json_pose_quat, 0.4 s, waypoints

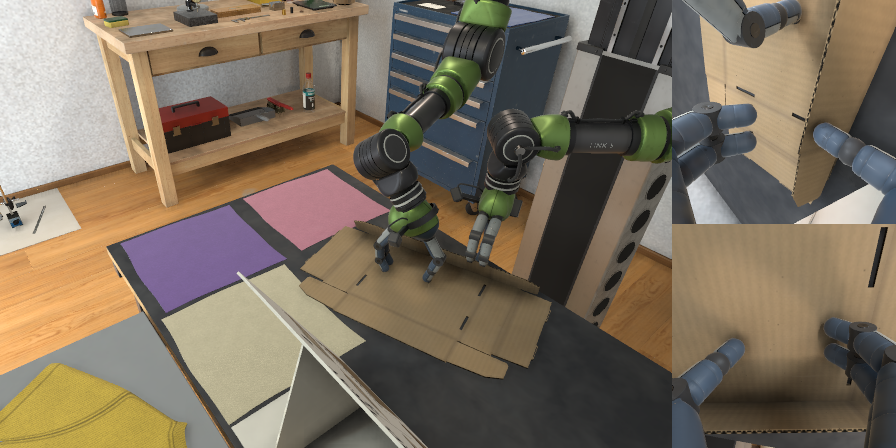R 479 11 19, 0 0 -100, 52 -86 0, 64, tips 0 -41 146, 12 40 147, -12 40 147. L 389 98 55, 50 30 -81, -70 -42 -58, 41, tips 0 31 131, 12 -27 130, -12 -27 130. Base. Camera 962 540 617, -43 -70 -58, -86 51 1
{"right": {"position": [0.479, 0.011, 0.019], "rotation": [0.001, 0.963, 0.269, 0.002], "gripper": 0.064, "thumb": [0.000, -0.041, 0.146], "index": [0.012, 0.040, 0.147], "middle": [-0.012, 0.040, 0.147]}, "left": {"position": [0.389, 0.098, 0.055], "rotation": [0.266, -0.828, 0.469, -0.151], "gripper": 0.041, "thumb": [0.000, 0.031, 0.131], "index": [0.012, -0.027, 0.130], "middle": [-0.012, -0.027, 0.130]}, "base": [0.000, 0.000, 0.000]}

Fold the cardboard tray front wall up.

{"right": {"position": [0.475, 0.009, 0.010], "rotation": [-0.003, 0.963, 0.268, -0.001], "gripper": 0.048, "thumb": [0.000, -0.037, 0.145], "index": [0.012, 0.039, 0.147], "middle": [-0.012, 0.037, 0.148]}, "left": {"position": [0.363, 0.085, 0.053], "rotation": [0.261, -0.829, 0.472, -0.149], "thumb": [0.000, 0.030, 0.129], "index": [0.012, -0.028, 0.131], "middle": [-0.012, -0.028, 0.131]}}
